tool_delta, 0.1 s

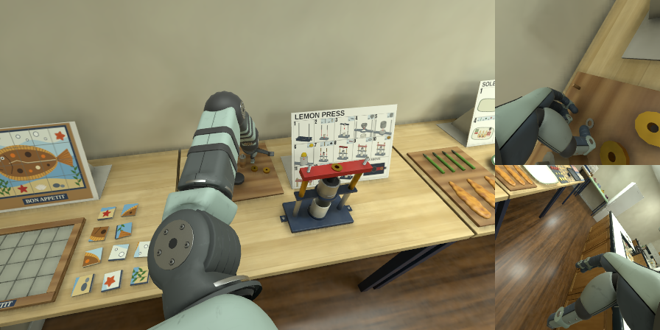R 448 370 -118, 0 100 0, 100 0 0, 81, tips 13 -8 103, 20 86 105, 5 88 106, -9 34 55. L 25 674 682, -1 100 0, -9 0 -100, 14, tips 14 -20 90, 14 -59 91, 5 -36 62, -9 -34 56. Base. Head 65 46. Camera 1553, 0 73 69, 100 0 0

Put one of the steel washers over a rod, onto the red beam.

R500500500t500500500i500502500m500500500r500500500 L499500519500500500501t500500500i500500500m500500499r500500500 B500500500
